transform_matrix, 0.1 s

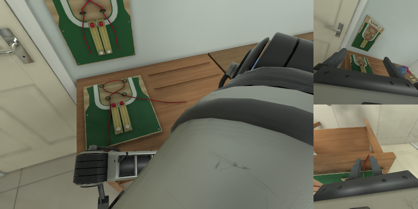R 310 -76 824, 31 -14 -94, 39 92 0, 28. L 398 93 1147, 55 -83 -7, -78 -54 32, 110. Base. Head -52 52. Camera 87 -59 1342, 38 -48 -79, -78 -62 0
right matrix: -0.866 0.395 0.308 0.310 0.370 0.919 -0.137 -0.076 -0.337 -0.005 -0.941 0.824; gripper: 0.028
left matrix: 0.308 -0.777 0.549 0.398 0.124 -0.539 -0.833 0.093 0.943 0.325 -0.070 1.147; gripper: 0.110
base: 0.000 0.000 0.000
head: -0.902 0.907

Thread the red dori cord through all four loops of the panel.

right matrix: -0.869 0.387 0.309 0.312 0.362 0.922 -0.135 -0.077 -0.337 -0.005 -0.941 0.841
head: -0.901 0.906
